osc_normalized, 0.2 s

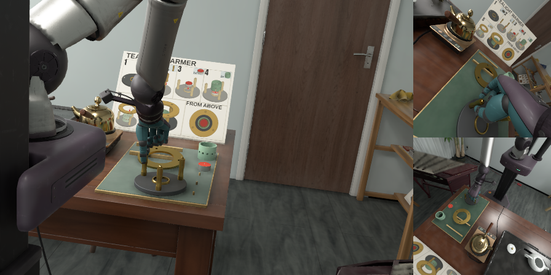R 544 -54 858, 2 0 -100, 99 11 2, 9, tips 16 29 125, 16 62 126, 6 45 72, -10 42 63, -22 39 58. Camera -585 -377 1271, 95 14 -28, 18 -98 11

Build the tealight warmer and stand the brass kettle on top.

[0.000, 0.000, 0.000, 0.000, 0.000, 0.000, 1.00, -0.004, 0.028, 0.000, 0.000, -0.034, 0.003, 0.000, -0.003, 0.008, 0.000, -0.006, 0.008, 0.000, 0.000, 0.000]
